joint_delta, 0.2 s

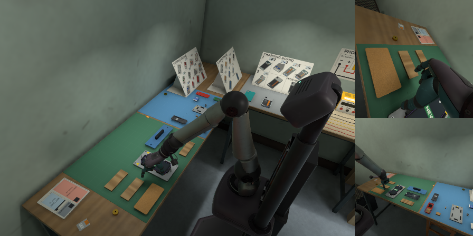R joints -15 21 -7 121 -100 -23 77, 471 149 73, 0 4 -100, 75 66 3, 58, tips 15 -3 124, 15 97 125, 6 43 74, -10 40 66, -21 39 60. Torso joints 610. Base. Camera 46 741 1012, 36 -70 -62, -87 -49 5

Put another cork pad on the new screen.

R445482532550763596525501t500499500i500500500m500500500r500500499l500500500 B500500500
